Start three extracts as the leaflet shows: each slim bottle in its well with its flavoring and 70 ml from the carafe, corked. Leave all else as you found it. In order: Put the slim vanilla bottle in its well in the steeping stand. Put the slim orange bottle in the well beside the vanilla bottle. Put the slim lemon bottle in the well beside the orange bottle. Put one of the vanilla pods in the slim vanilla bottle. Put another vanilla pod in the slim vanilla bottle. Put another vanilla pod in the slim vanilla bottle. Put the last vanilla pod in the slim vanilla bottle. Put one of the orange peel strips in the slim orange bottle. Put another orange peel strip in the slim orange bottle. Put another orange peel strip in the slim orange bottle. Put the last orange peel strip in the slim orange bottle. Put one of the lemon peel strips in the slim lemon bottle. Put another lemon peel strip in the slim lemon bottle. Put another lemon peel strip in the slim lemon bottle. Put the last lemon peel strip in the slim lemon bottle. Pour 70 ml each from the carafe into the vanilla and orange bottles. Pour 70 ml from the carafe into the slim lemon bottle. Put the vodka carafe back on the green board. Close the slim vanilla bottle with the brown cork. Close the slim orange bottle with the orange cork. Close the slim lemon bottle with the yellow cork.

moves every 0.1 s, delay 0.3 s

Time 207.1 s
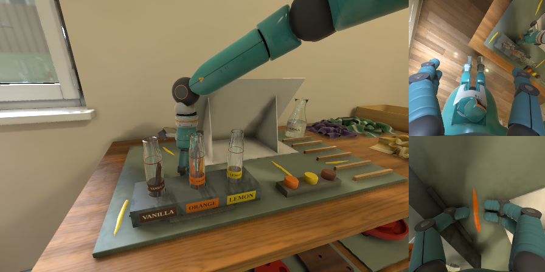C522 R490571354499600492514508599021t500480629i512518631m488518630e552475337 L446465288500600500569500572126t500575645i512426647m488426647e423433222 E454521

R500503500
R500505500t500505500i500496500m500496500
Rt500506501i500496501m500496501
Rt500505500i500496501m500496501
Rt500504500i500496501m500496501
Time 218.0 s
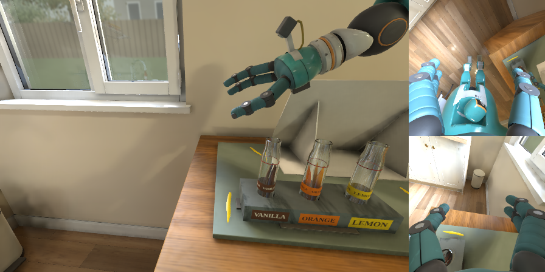C521 R511510337412545515502471596103t500439646i512559647m488559647e591420305 L440464289500600500568500573126t500575645i512426647m488426647e416431222 E454521

B520503566
B520503565
B518502559
B515502549
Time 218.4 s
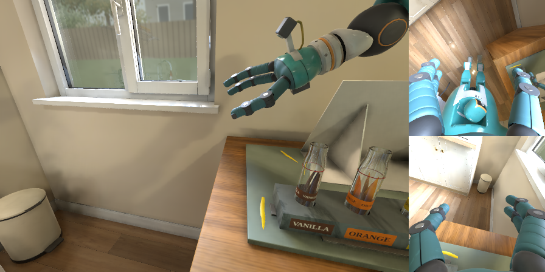C521 R509516339412545512498472596103t500439646i512559647m488559647e589427311 L439471288500600500565500576126t500575645i512426647m488426647e418438218 E454521

B511501535
B505501518
hold
hold
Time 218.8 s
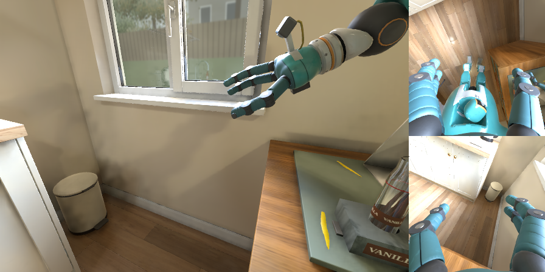C521 R515515337412545513500472596103t500439646i512559647m488559647e598426306 L445470288500600500567500574126t500575645i512426647m488426647e423437220 E454521

hold
hold
hold
hold
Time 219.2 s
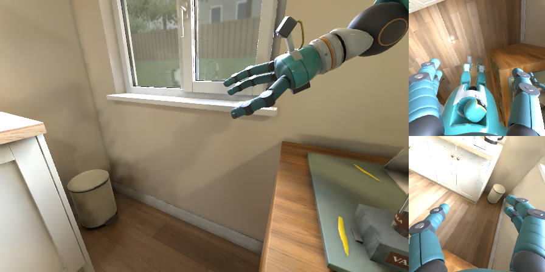C521 R518510335412545517504471596103t500439646i512559647m488559647e600421300 L446465288500600500570500572126t500575645i512426647m488426647e422432222 E454521

hold
R504502501501499499500
R508505503503499497500
R516508506506498494500
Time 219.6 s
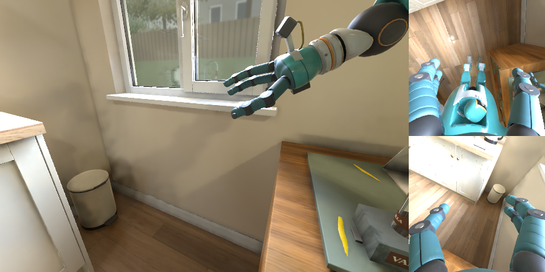C521 R517511335412545516503472596103t500439646i512559647m488559647e599421300 L445465288500600500569500572126t500575645i512426647m488426647e422432222 E454521

R523511508509496491500
R529514510511495489500
R532515511512494488500
R535516511512493488500
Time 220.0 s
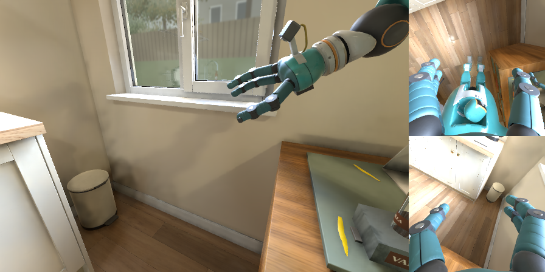C521 R522513337415550517499465594103t500439646i512559647m488559647e598420299 L445465288500600500569500572126t500575645i512426647m488426647e421432222 E454521

R535516510512493488500
R535516510512492487500
R534516509511492486500
R534516509511491486500
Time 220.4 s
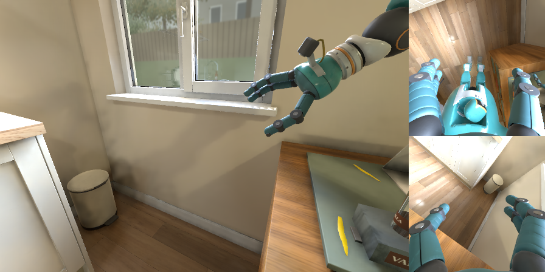C521 R537520341423561519482451585103t500439646i512559647m488559647e597418299 L445465288500600500569500572126t500575645i512426647m488426647e421432222 E454521

R534515509510491487500
R534515509510491487500
R535515508509491486500
R535514508509490486500
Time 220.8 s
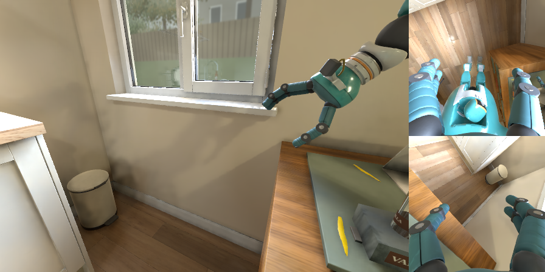C521 R552527345434572521461443572103t500439646i512559647m488559647e596419300 L445465288500600500569500572126t500575645i512426647m488426647e421432222 E454521

R534514509509490486500
R534515509508490486500
R534515509507490486500
R535514509507489486500
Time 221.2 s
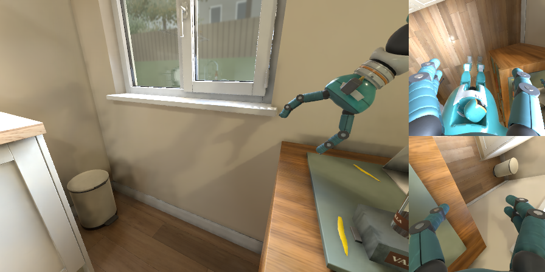C521 R568534349446581523440444557103t500439646i512559647m488559647e597421301 L445465288500600500569500572126t500575645i512426647m488426647e421432222 E454521

R535514509506489486500
R534514509505489486500
R534514509505489485500
R535514509505489485500
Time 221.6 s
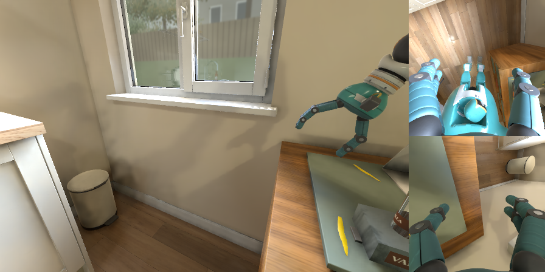C521 R584541352460588525421453540103t500439646i512559647m488559647e598424304 L445465288500600500569500572126t500575645i512426647m488426647e421432222 E454521

R534514509504489486500
R531514509503489487500
R526513507502491489500
R519510505502494492500
